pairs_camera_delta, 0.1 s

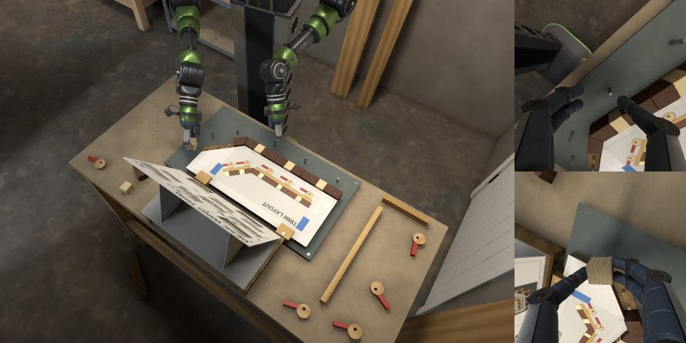R -234 -105 1250, -4 72 69, 13 -68 72, 29, tips 0 -22 144, 12 23 146, -12 24 146. L 67 -148 1284, 2 52 85, 15 84 -52, 48, tips 0 33 145, 12 -31 146, -12 -32 146. Base. Camera 1094, -1 -53 -85

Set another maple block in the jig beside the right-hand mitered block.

R: position x=+87 y=-16 z=+10 rotation rx=-0.5 ry=-4.4 rz=-8.5 grip=-15 thumb thumb_x=+0 thumb_y=+24 thumb_z=-9 index index_x=+0 index_y=-23 index_z=-9 middle middle_x=+0 middle_y=-23 middle_z=-9 | L: position x=+3 y=+0 z=+0 rotation rx=-0.1 ry=+0.1 rz=-0.1 grip=+1 thumb thumb_x=+0 thumb_y=+0 thumb_z=+0 index index_x=+0 index_y=+0 index_z=+0 middle middle_x=+0 middle_y=+0 middle_z=+0 | base forward=+0 left=+0 turn_left=+0.0
